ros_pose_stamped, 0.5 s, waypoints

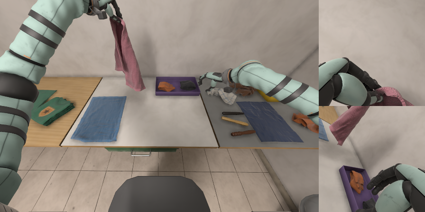R 552 -234 1084, 21 15 -97, 78 57 26, 37, tips 13 14 104, 18 64 105, 3 64 105. L 685 171 1345, 59 -24 -77, -71 29 -64, 0, tips 12 -32 105, 18 -45 106, 4 -45 106. Base. Head 0 45. Camera 107 0 1438, 66 0 -75, 0 -100 0
right_pose: {position: {x: 0.5522, y: -0.2345, z: 1.0842}, orientation: {x: 0.448, y: 0.884, z: 0.116, w: 0.058}}
right_gripper: {position: 0.0373}
right_thumb: {thumb_x: 0.0126, thumb_y: 0.0143, thumb_z: 0.1041}
right_index: {index_x: 0.0179, index_y: 0.0639, index_z: 0.1051}
right_middle: {middle_x: 0.0033, middle_y: 0.0645, middle_z: 0.1053}
left_pose: {position: {x: 0.6854, y: 0.1711, z: 1.3452}, orientation: {x: -0.527, y: 0.779, z: -0.282, w: 0.190}}
left_gripper: {position: 0.0001}
left_thumb: {thumb_x: 0.0124, thumb_y: -0.0321, thumb_z: 0.1048}
left_index: {index_x: 0.0179, index_y: -0.0448, index_z: 0.1062}
left_middle: {middle_x: 0.0036, middle_y: -0.0448, middle_z: 0.1057}
base: {forward: 0.0000, left: 0.0000, turn_left: 0.000}
head: {pan: -0.001, tilt: 0.787}

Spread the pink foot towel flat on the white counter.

right_pose: {position: {x: 0.5522, y: -0.2347, z: 1.0847}, orientation: {x: 0.449, y: 0.884, z: 0.116, w: 0.058}}
right_gripper: {position: 0.0382}
right_thumb: {thumb_x: 0.0125, thumb_y: 0.0144, thumb_z: 0.1041}
right_index: {index_x: 0.0171, index_y: 0.0644, index_z: 0.1054}
left_pose: {position: {x: 0.6553, y: 0.1112, z: 1.3452}, orientation: {x: -0.595, y: 0.735, z: -0.252, w: 0.204}}
left_gripper: {position: 0.0000}
left_thumb: {thumb_x: 0.0192, thumb_y: -0.0735, thumb_z: 0.0775}
left_index: {index_x: 0.0149, index_y: -0.0154, index_z: 0.0889}
left_middle: {middle_x: 0.0044, middle_y: -0.0303, middle_z: 0.0969}
base: {forward: -0.0003, left: -0.0008, turn_left: 0.000}
head: {pan: -0.002, tilt: 0.788}
